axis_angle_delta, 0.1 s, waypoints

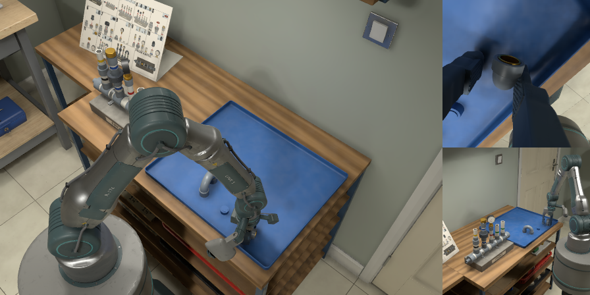R 380 -276 20, 0 0 -100, -94 -35 0, 43. Base. Camera -138 -607 1209, 48 40 -78, 65 -76 1

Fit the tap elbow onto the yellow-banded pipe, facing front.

position: 0.0 0.0 0.0; rotation: -0.71 -0.70 0.07 0.3; gripper: 0.3
base: 0.0 0.1 0.0
